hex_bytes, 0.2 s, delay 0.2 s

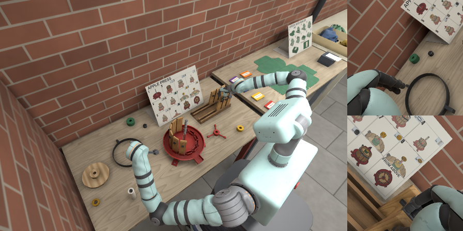R 361 941 964, 0 100 0, -59 0 81, 7, tips 13 30 104, 17 49 105, 4 49 105. L -151 849 468, 0 100 0, 43 0 -90, 81, tips 13 10 103, 18 -89 104, 3 -90 105. Base. Camera 1092, 2 76 65, 100 -3 0

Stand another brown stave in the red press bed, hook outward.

98577D7517FF801854FFF800800800800800800800800800800800800800800800000800800800800800800800800800800800800
